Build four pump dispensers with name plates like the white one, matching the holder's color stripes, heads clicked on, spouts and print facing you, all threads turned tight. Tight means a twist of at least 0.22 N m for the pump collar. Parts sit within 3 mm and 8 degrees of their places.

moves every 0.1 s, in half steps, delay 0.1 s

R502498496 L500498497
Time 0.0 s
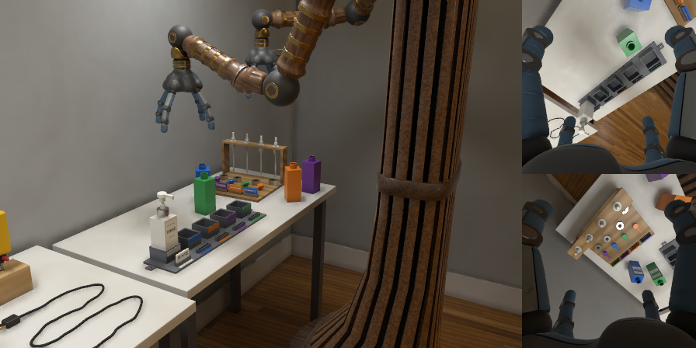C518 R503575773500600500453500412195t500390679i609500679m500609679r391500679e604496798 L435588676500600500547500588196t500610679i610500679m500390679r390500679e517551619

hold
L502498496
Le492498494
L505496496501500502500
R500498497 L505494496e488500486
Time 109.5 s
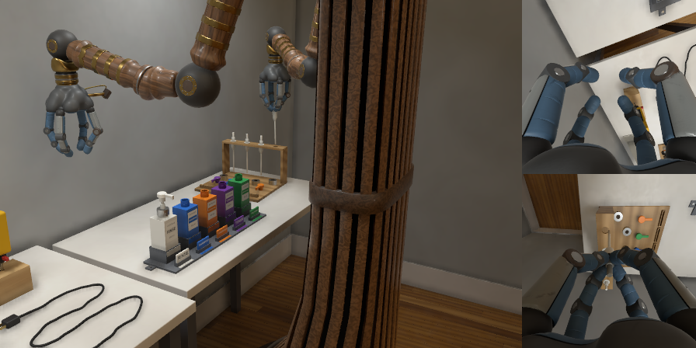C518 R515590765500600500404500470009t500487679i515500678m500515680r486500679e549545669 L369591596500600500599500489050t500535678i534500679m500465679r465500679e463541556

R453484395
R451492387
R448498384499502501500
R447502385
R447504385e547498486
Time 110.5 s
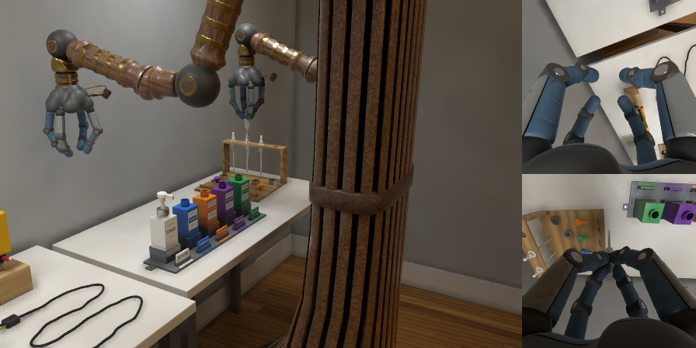C518 R486588703500600501404501473009t500487679i515500678m500515680r486500679e575546656 L369591596500600500599500489050t500535678i534500679m500465679r465500679e463541556

R447502385
R448502387497502500500
R448502387
R448502387
R448502387499502501500
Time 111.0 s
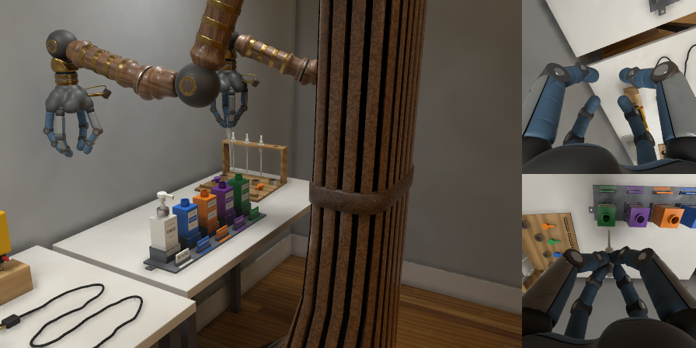C518 R471589671501600501403501474009t500487679i515500678m500515680r486500679e570547656 L369591595500600500599500489050t500535678i534500679m500465679r465500679e463541556

R448500387
R451500387
R451502387
R449504388497502503500
R448506390
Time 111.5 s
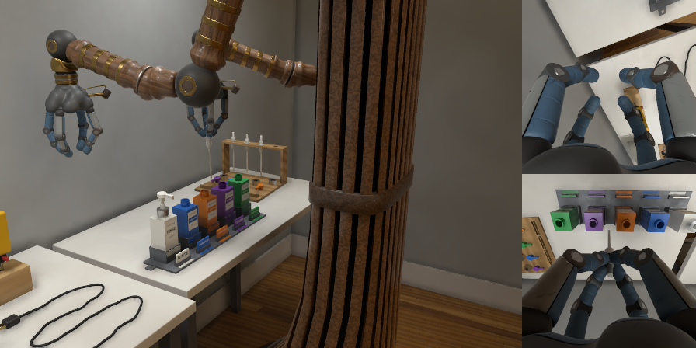C518 R456590639500600501403501476009t500487679i515500678m500515680r486500679e555547653 L369591595500600500599500489050t500535678i534500679m500465679r465500679e463541556

R451508393t500513493m498479487
R453510395
R460510411
R471508434
R484504460 L504498502
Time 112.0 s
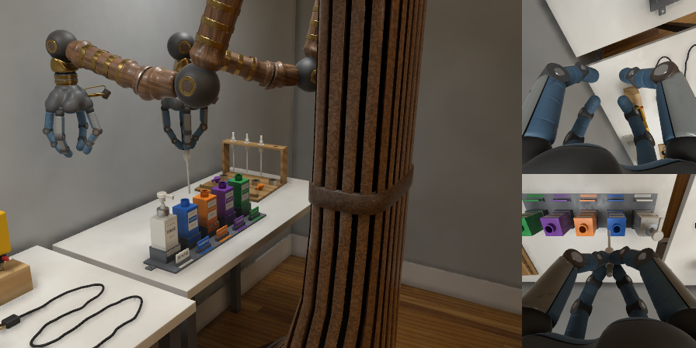C518 R443593613500600501403501476009t500487679i515500678m500515680r486500679e539545649 L368591595500600501599500489050t500535678i534500679m500465679r465500679e463541556

R495500486
Rt500511494i486501492m498481489r517500490
Rt500509495i489501493m498484491r514500492
hold
hold
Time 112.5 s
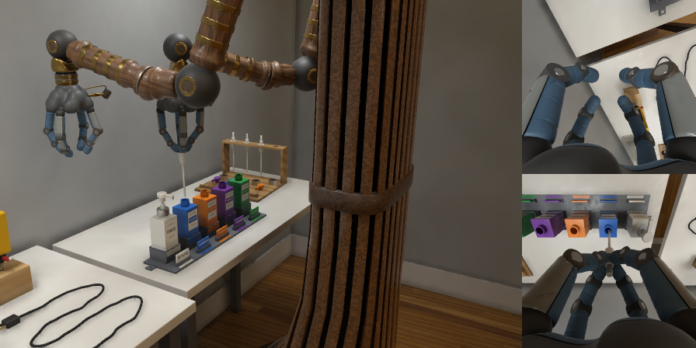C518 R442593611500600500403500476010t500486679i515500678m500515680r486500679e538544648 L369591595500600500599500489050t500535678i534500679m500465679r465500679e463541556

hold
R504498502
R506498503
hold
hold
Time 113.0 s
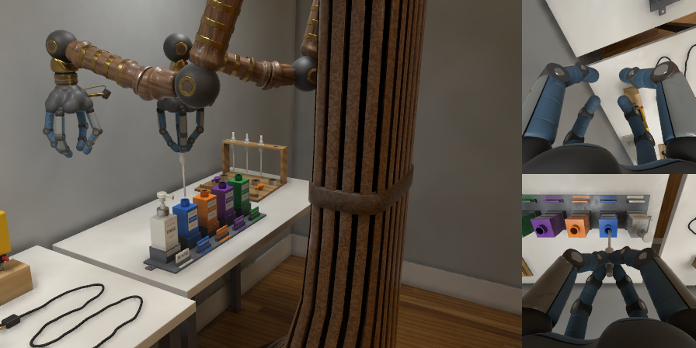C518 R443593611500600500403500476010t500486679i515500678m500515680r486500679e538544648 L369591595500600501599500489050t500535678i534500679m500465679r465500679e463541556

hold
R504506502501502501500
R504516504503502503500
R504530504503500503500
R501542501
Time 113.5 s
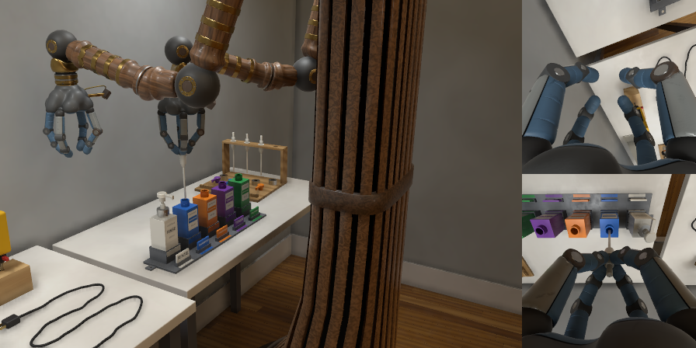C518 R443597612498600501403499477010t500486679i515500678m500515680r486500679e540545648 L369591595500600501599500489050t500535678i534500679m500465679r465500679e463541556

R503558500t499510495i488500493m498483490r515500491
R503568500t499511495i487500493m498482490r516500491
R504570502t499512494i485500492m498480489r518500490
R504568502t499513493i484500491m498478487r519500489
R504558502
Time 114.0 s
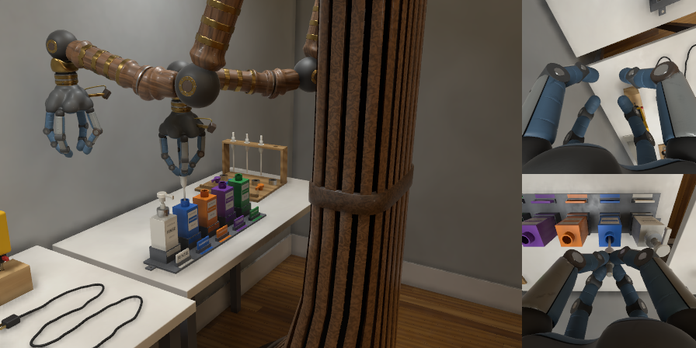C518 R443616612499600502403499477009t500487680i515500678m500515680r486500679e541545649 L369591595500600501599500489050t500535678i534500679m500465679r465500679e463541556

R503546500t499513493r519500488
R503536500t499513493
R503530500
R503528500
R503528500
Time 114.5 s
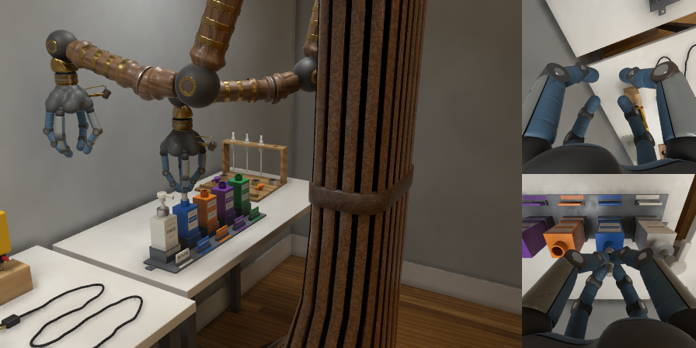C518 R443627612498600502403499477009t500487680i515500678m500515680r486500679e541545649 L369591595500600501599500489050t500535678i534500679m500465679r465500679e463541556

R504526502
R503520500
R503510500
R503502500
hold
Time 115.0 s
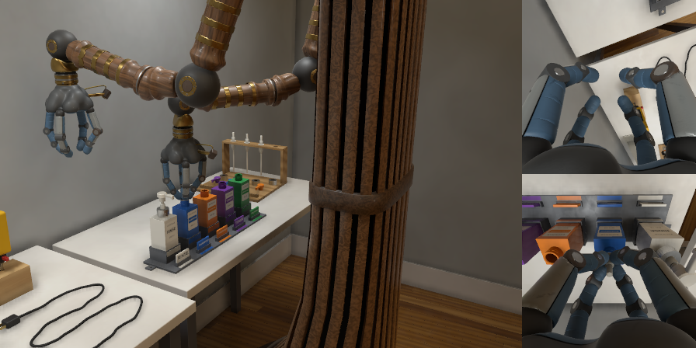C518 R443631612498600502403498477009t500487680i515500678m500515680r486500679e540545649 L369591595500600501599500489050t500535678i534500679m500465679r465500679e463541556

hold
Rt500507497i492500496m499489494r510500495
Rt500501500i499500500m500499500r501500500
Rt500499500i501500500m500501500r499500500
Rt500499500i502500500m500502500r499500500
Rt500498499i502500499m500502499r498500499
Rt500497499i503500499m500503499r497500499
Rt500490499i508500500m500508499r491500499
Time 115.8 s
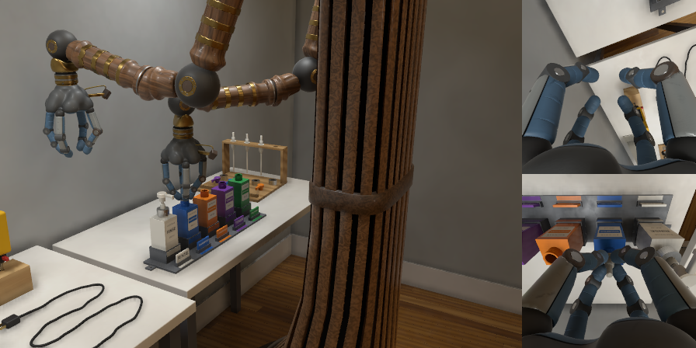C518 R443631612498600502403499477014t500484680i517500678m500518680r483500679e540545649 L369591595500600501599500489050t500535678i534500679m500465679r465500679e463541556

Rt500484499i514500501m500512500r487500500
Rt500488499i511500501m500510500
Rt500495500i506500501
hold
hold
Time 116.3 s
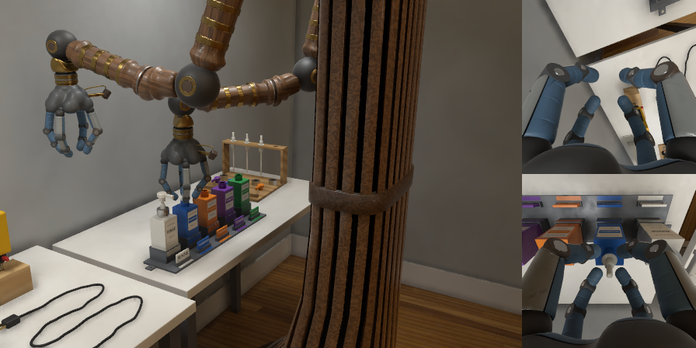C518 R443631612498600501403499477041t500470679i530500679m500530679r470500679e540545649 L369591595500600501599500489050t500535678i534500679m500465679r465500679e463541556

hold
R503496500
R503482500
R503460500
R504448504
R507448510
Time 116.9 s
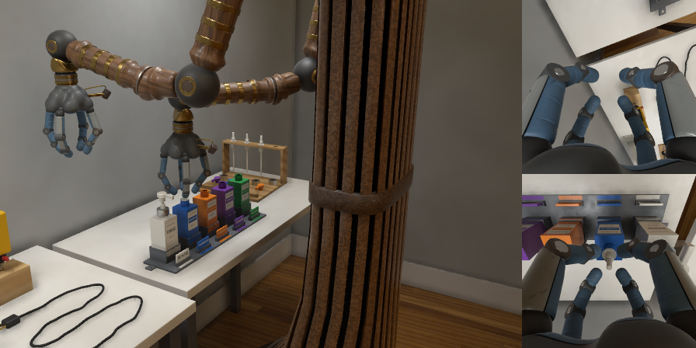C518 R443624612498600501403498477041t500470679i530500679m500530679r470500679e542545649 L369591595500600501599500489050t500535678i534500679m500465679r465500679e463541556

R515454530
R527460560
R536468587
R541482607500498500500
R542494614
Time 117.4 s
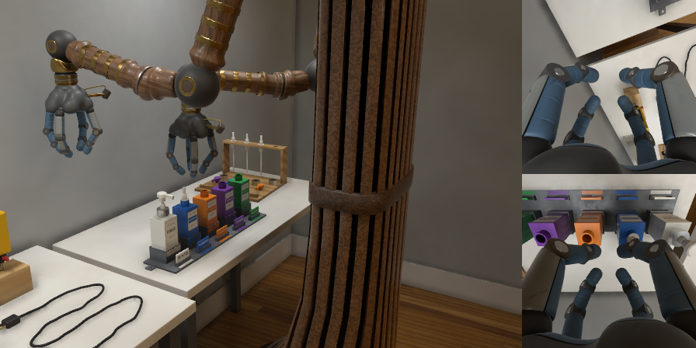C518 R450614630497600501403498476041t500470679i530500679m500530679r470500679e554547652 L369591595500600501599500489050t500535678i534500679m500465679r465500679e463541556

R544498616
R542500614501500499500
R541500616
R541500616501498499500
R542500614e525498512
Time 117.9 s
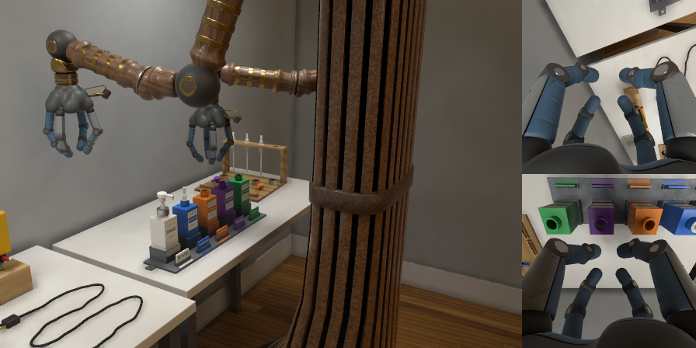C518 R461614662498600500403498475041t500470679i530500679m500530679r470500679e566547654 L369591595500600501599500489050t500535678i534500679m500465679r465500679e463541556

R542502614
R541500613501498499500
R542500614
R541500613
R541500613501498499500
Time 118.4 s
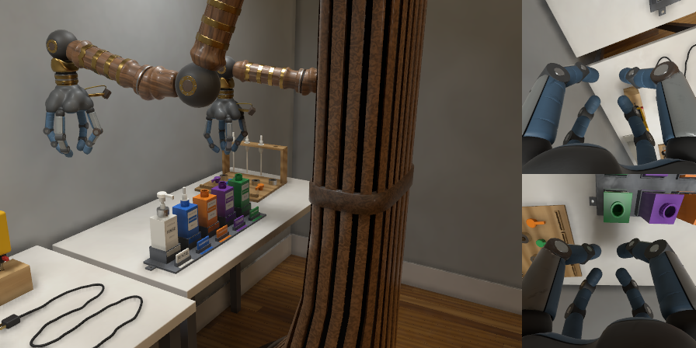C518 R472614694499600500404499473041t500470679i530500679m500530679r470500679e570546656 L369591595500600501599500489050t500535678i534500679m500465679r465500679e463541556

R539500614
R541500613
R541500613
R541500613501498499500
R541500613
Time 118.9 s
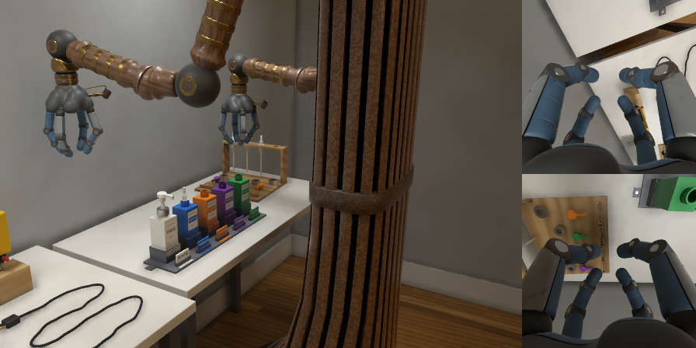C518 R483615726499600499404499472041t500470679i530500679m500530679r470500679e563547659 L369591595500600501599500489050t500535678i534500679m500465679r465500679e463541556

R539500614
R539500614503500500500
R539500611
R539500611
R541504607
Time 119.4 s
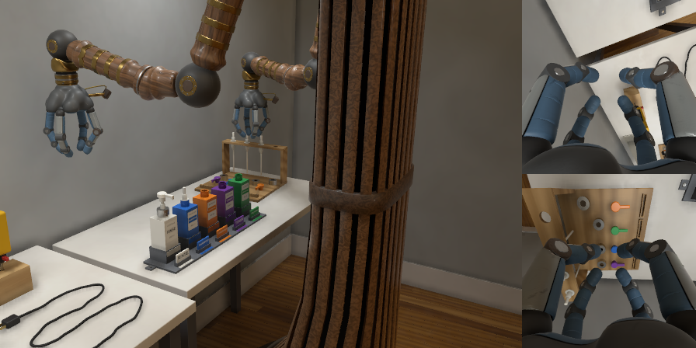C518 R494615758499600499404499471041t500470679i530500679m500530679r470500679e547545668 L369591596500600501599500489050t500535678i534500679m500465679r465500679e463541556

R542506603503498497500
R537508589
R528508564
R517506536e475490523
R508500512e486494508
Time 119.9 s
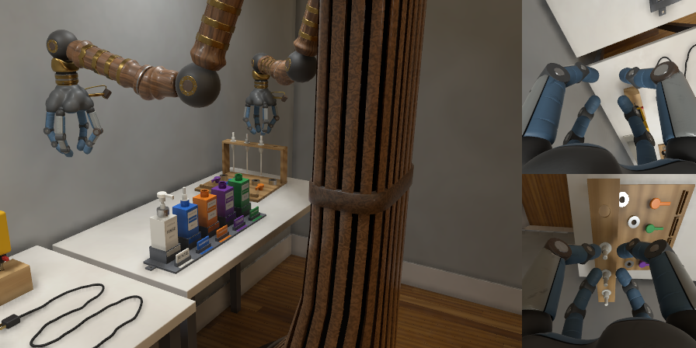C518 R503618779500600499405499470041t500470679i530500679m500530679r470500679e535541680 L369591596500600500599500489050t500535678i534500679m500465679r465500679e463541556

R501498499503500500500
hold
hold
hold
hold
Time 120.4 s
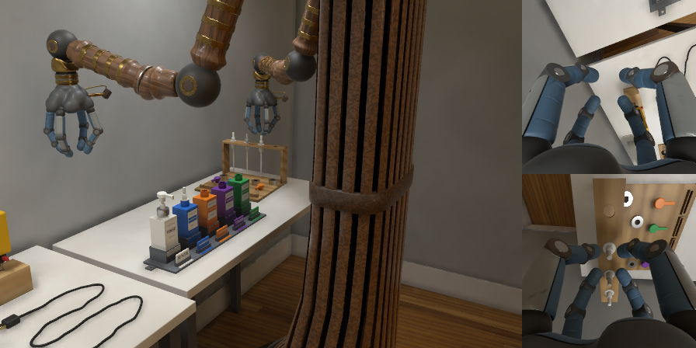C518 R503618779500600500405500470041t500470679i530500679m500530679r470500679e535541680 L369591596500600500599500489050t500535678i534500679m500465679r465500679e463541556

R499498499
hold
R500498497
hold
hold
R500506497
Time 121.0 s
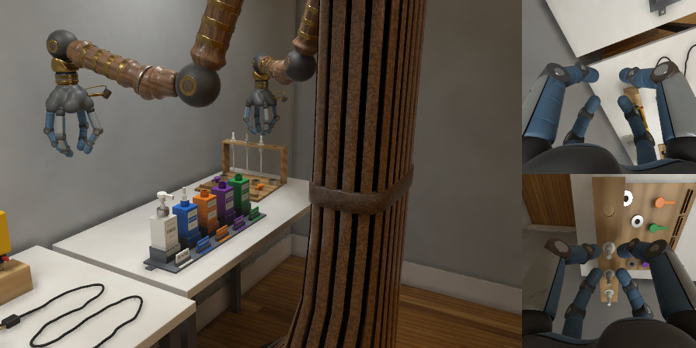C518 R502618779500600500405500470041t500470679i530500679m500530679r470500679e535541680 L369591596500600500599500489050t500535678i534500679m500465679r465500679e463541556

R500516497
R500532497
R501546499
R501542499
R501528499
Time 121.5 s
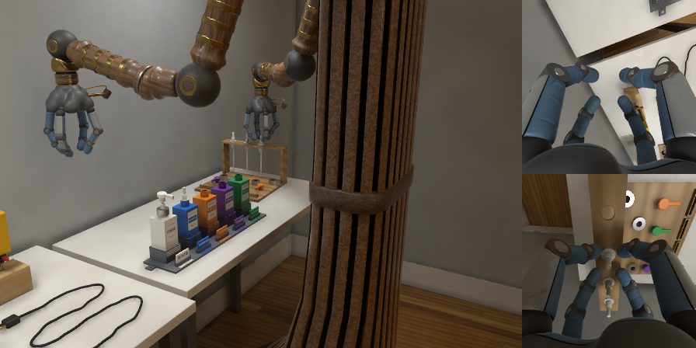C518 R502627779500600499405500470041t500470679i530500679m500530679r470500679e535540681 L369591596500600500599500489050t500535678i534500679m500465679r465500679e463541556

R501512499
R501502499
hold
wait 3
R503498497
hold
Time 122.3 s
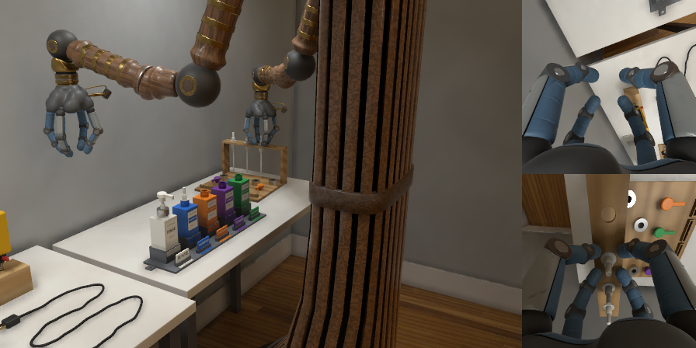C518 R502629779500600500405500470041t500470679i530500679m500530679r470500679e535540681 L369591596500600500599500489050t500535678i534500679m500465679r465500679e463541556

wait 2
Rt500505500i494500500m500495500r505500500
hold
Rt500505500i494500500m500495500r505500500
Rt500505500i494500500m500494500r506500500
Rt500505500i494500500m500494500r505500500
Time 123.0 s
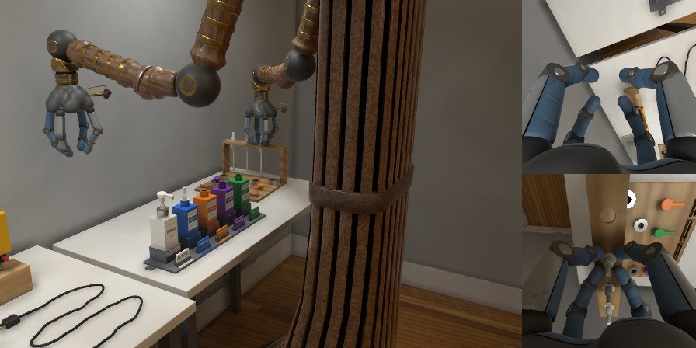C518 R502629778500600500405500470030t500475679i524500679m500525679r475500679e535540681 L369591596500600500599500489050t500535678i534500679m500465679r465500679e463541556

Rt500505500i494500500m500494500r506500500
Rt500505500i493500500m500494500r506500500
Rt500505500i493500499m500494499r506500499
Rt500505500i493500499m500494499r506500499
Rt500505500m500494500r503500500
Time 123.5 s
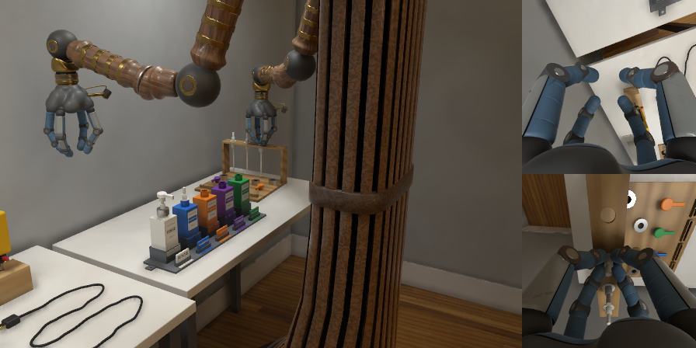C518 R502629778500600500405500470013t500483679i515500680m500516679r483500679e535540681 L369591596500600500599500489050t500535678i534500679m500465679r465500679e463541556

Rt500503498i495500497m500496498r505500498
Rt500507495i488500492m500489493r511500493
Rt500511493i482500489m500483489r518500489
Rt500512493i481500489m500483489r518500489
R501488499
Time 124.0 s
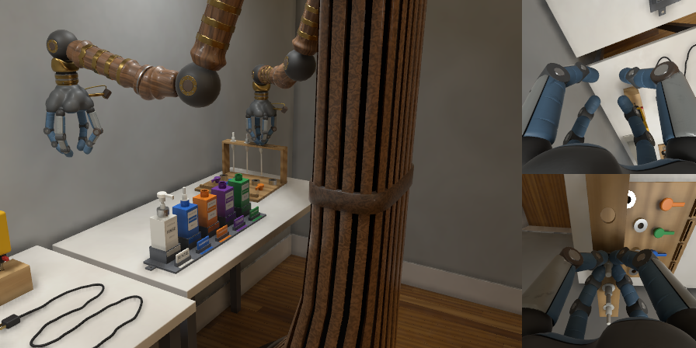C518 R502629778500600500405500470010t500485679i514500679m500515679r484500679e535540681 L369591596500600500599500489050t500535678i534500679m500465679r465500679e463541556

R501472499
R501454499
R501438499
R501418499
R500398497
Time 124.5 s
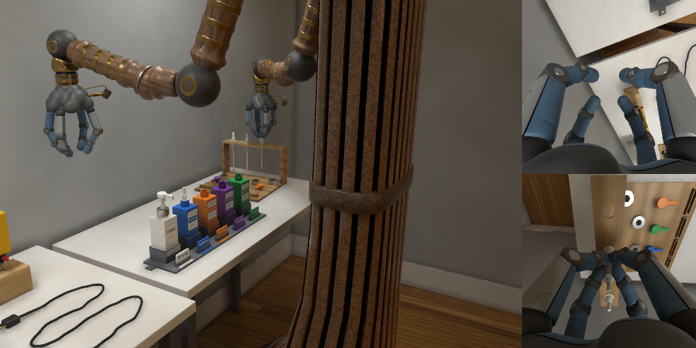C518 R502618779500600500405500470010t500485678i514500679m500514679r484500679e536541679 L369591596500600500599500489050t500535678i534500679m500465679r465500679e463541556

R500392497
R501404499
R500424492e479494506
R496444482
R487462457
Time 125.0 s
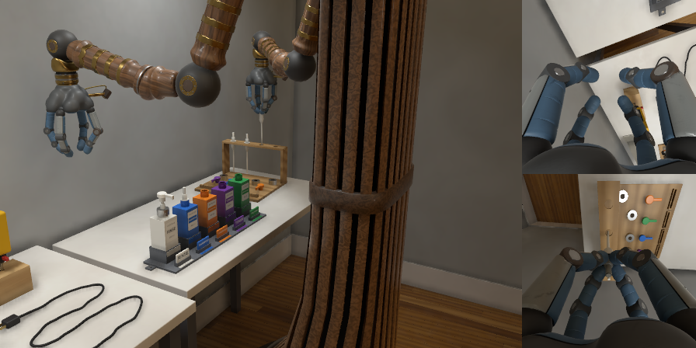C518 R502593777499600501405500470010t500485678i514500679m500514679r484500679e534541679 L369591596500600500599500489050t500535678i534500679m500465679r465500679e463541556

R477474423
R469484397
R466492386499502499500
R466498383
R465502384
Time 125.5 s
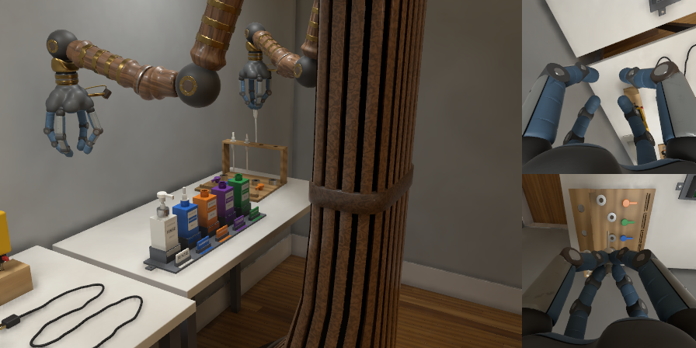C518 R494587753501600501404501471010t500485678i514500679m500514679r484500679e549546666 L369591595500600500599500489050t500535678i534500679m500465679r465500679e463541556

R464504386497502503500
R462506384
R465506384
R465504384497502500500
R464504383
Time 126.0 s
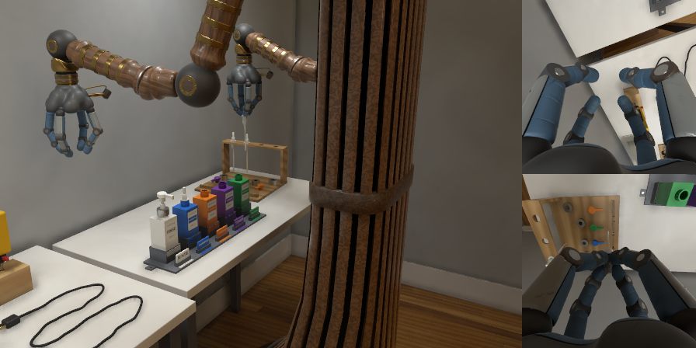C518 R484588722500600501404500472010t500485678i514500679m500514679r484500679e564547659 L369591596500600500599500489050t500535678i534500679m500465679r465500679e463541556

R464504383t500511494r519500489
R464504383499502501500
R464504383
R465504384496502501500
R465504384
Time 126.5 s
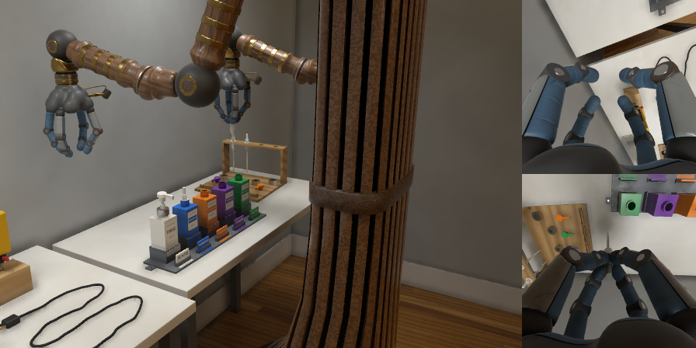C518 R473589690500600501403500474010t500485679i514500679m500514679r484500679e569547656 L369591595500600500599500489050t500535678i534500679m500465679r465500679e463541556

R465504384
R465504384499502501500
R466504386
R466506386
R469508389497500500500
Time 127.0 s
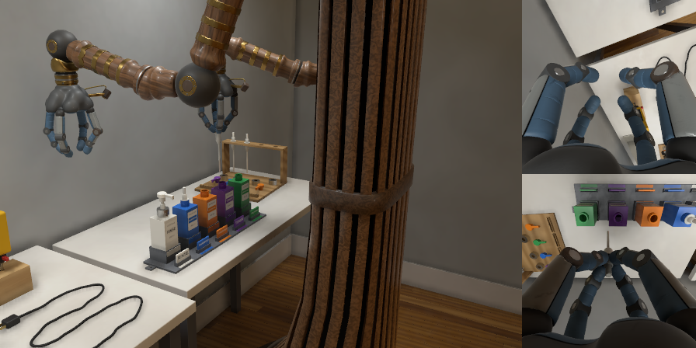C518 R463591658500600501403500476010t500485679i514500679m500514679r484500679e564547655 L369591595500600500599500489050t500535678i534500679m500465679r465500679e463541556

R470506393
R476506410
R482506434499500501500
R491504462
R499500484
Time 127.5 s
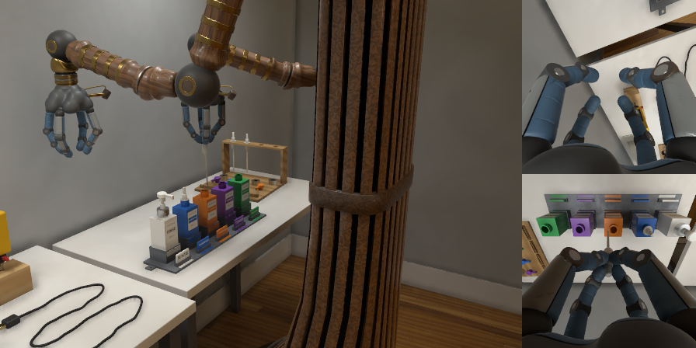C518 R456593633500600501403500476010t500485679i514500679m500514679r484500679e555547653 L369591595500600501599500489050t500535678i534500679m500465679r465500679e463541556

hold
hold
R503498503
hold
hold
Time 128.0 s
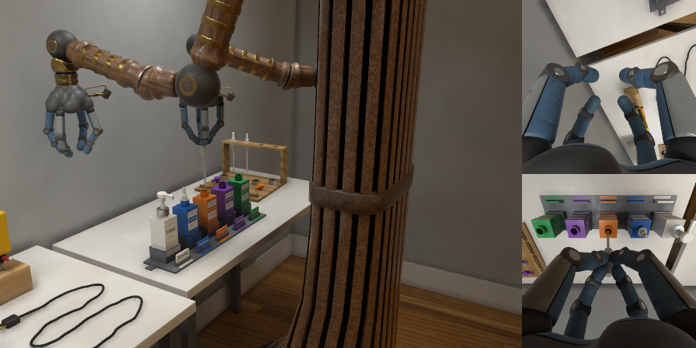C518 R456593632500600500403500476010t500485679i514500679m500514679r484500679e555547653 L369591595500600501599500489050t500535678i534500679m500465679r465500679e463541556

R504500502
hold
R503498503
hold
hold
R504506502499500501500
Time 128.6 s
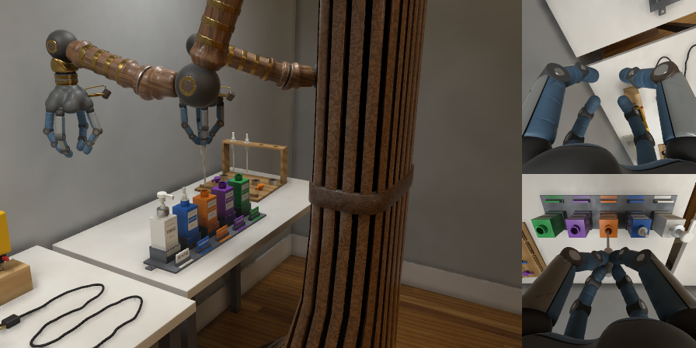C518 R456593633500600500403500476010t500485679i514500679m500514679r484500679e555547653 L369591595500600501599500489050t500535678i534500679m500465679r465500679e463541556

R503516503497500503500
R503530503
R504542502
R503556500
R503568500
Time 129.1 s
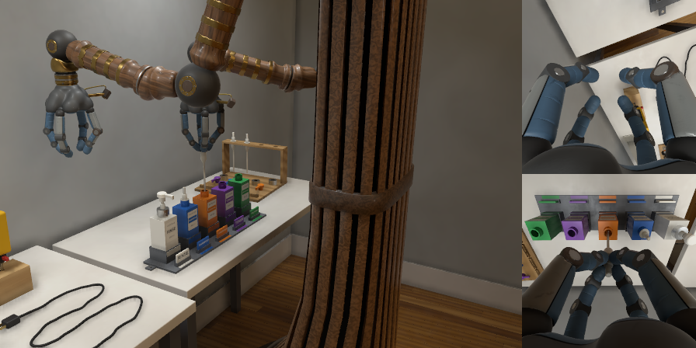C518 R456601633499600499403499476010t500485679i514500679m500514679r484500679e558547653 L369591595500600501599500489050t500535678i534500679m500465679r465500679e463541556

R503572500t500510494i482501489m499484490r520500488
R503570500
R504558502
R504546502
R504536502
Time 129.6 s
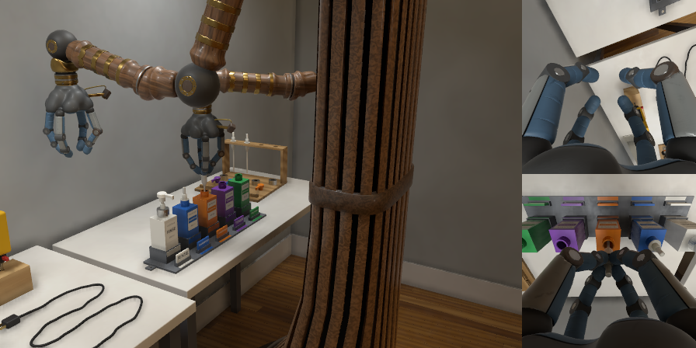C518 R456620633499600499403499476010t500485678i514500679m500515679r484500679e559547653 L369591595500600501599500489050t500535678i534500679m500465679r465500679e463541556

R503530500
R503528500
R503528500
R503526500
R503520500
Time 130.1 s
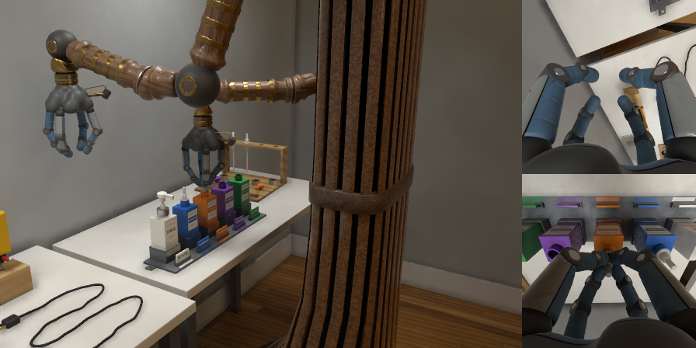C518 R456629633499600499403499476010t500485678i514500679m500515679r484500679e558547653 L369591595500600501599500489050t500535678i534500679m500465679r465500679e463541556

R504512502
hold
hold
hold
Rt500505497i491500495m500492495r510500494
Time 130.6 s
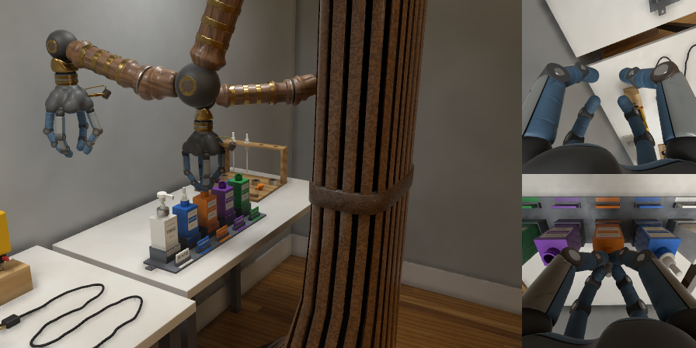C518 R456631633499600499403498476010t500485678i514500679m500515678r484500679e558547653 L369591595500600501599500489050t500535678i534500679m500465679r465500679e463541556

R503500500t500499500i499500500m500499500r501500500
Ri501500500m500501500r499500500
Rt500499500i502500500m500502500r498500500
Rt500498500i502500500m500502500r498500500
Rt500497500i503500500m500503500r497500500
Rt500492500i510500500m500508500r492500500
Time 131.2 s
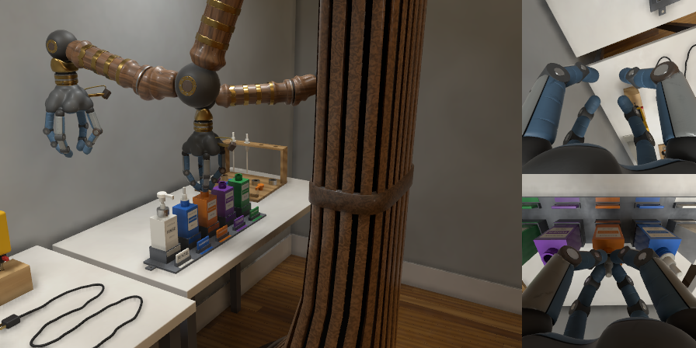C518 R456631633499600499403499476016t500482679i517500679m500518679r481500679e558547653 L369591595500600501599500489050t500535678i534500679m500465679r465500679e463541556

Rt500489500i513500500m500512500r489500500
Rt500491500i511500500r491500500
hold
hold
hold
hold
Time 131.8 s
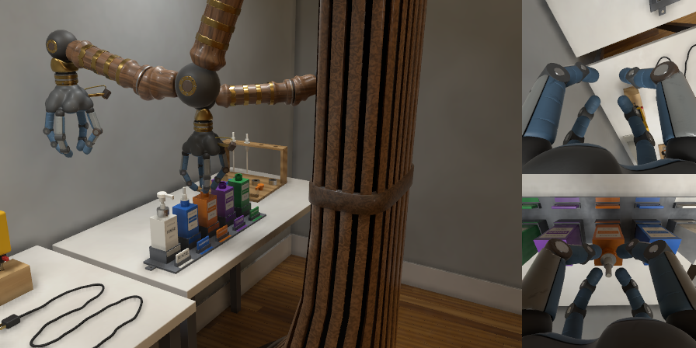C518 R456631633499600499403499476039t500471679i530500679m500529679r470500679e558547653 L369591595500600501599500489050t500535678i534500679m500465679r465500679e463541556

R501496501
R501482501
R503458500
R504444504
R507442513
R513448537
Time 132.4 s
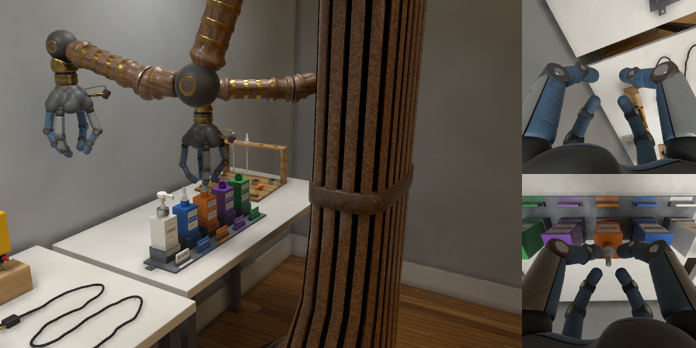C518 R456622633499600499403498476039t500471679i530500679m500529679r470500679e560547653 L369591595500600501599500489050t500535678i534500679m500465679r465500679e463541556

R518458574
R523472602e524500513
R526484618
R525492622501498499500
R526498624
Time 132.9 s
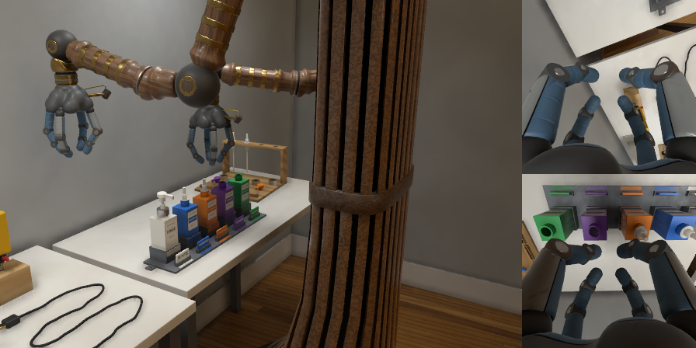C518 R461613658499600498403498476039t500471679i530500679m500529679r470500679e567547656 L369591595500600501599500489050t500535678i534500679m500465679r465500679e463541556

R525498622
R525498622503498500500
R522498622
R522500622
R525500622503498500500
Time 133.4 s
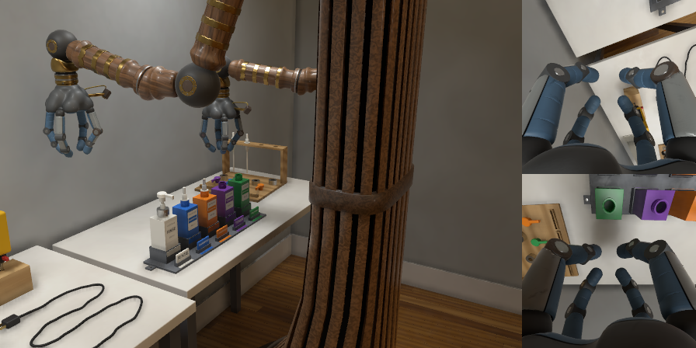C518 R467613692499600498403498474039t500471679i530500679m500529679r470500679e565547657 L369591595500600501599500489050t500535678i534500679m500465679r465500679e463541556

R526500621
R524498621
R525498622501498499500
R525498622
R524500621
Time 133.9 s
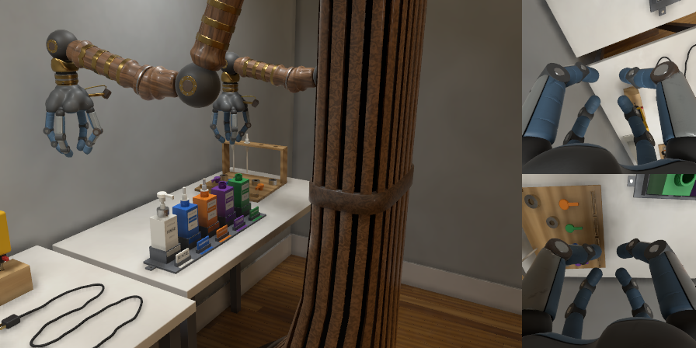C518 R474613726499600498404499472039t500471679i530500679m500529679r470500679e553546662 L369591595500600501599500489050t500535678i534500679m500465679r465500679e463541556

R524500621504498499500
R524498621
R524498621
R525502622e422474557
R526506618
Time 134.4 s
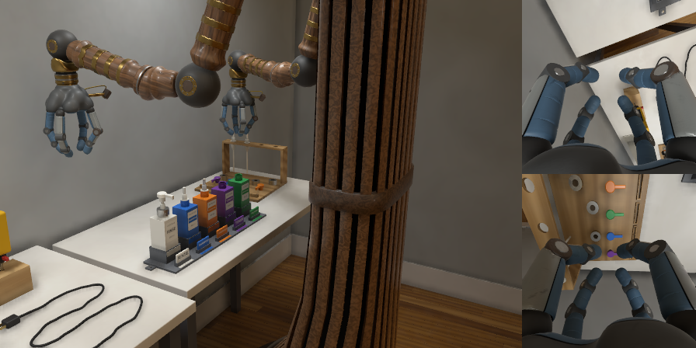C518 R480613761500600498404499471039t500471679i530500679m500529679r470500679e534542674 L369591596500600501599500489050t500535678i534500679m500465679r465500679e463541556

R525510611504498499500
R526512594
R522514570
R516510540
R505502514
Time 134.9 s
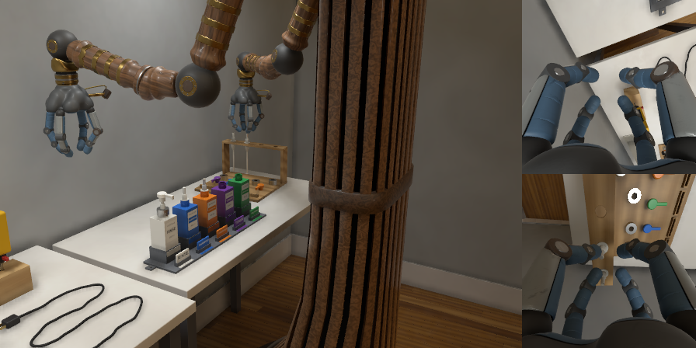C518 R487618786500600499405499470039t500471679i530500679m500529679r470500679e524534690 L369591596500600500599500489050t500535678i534500679m500465679r465500679e464541556

hold
hold
hold
hold
hold
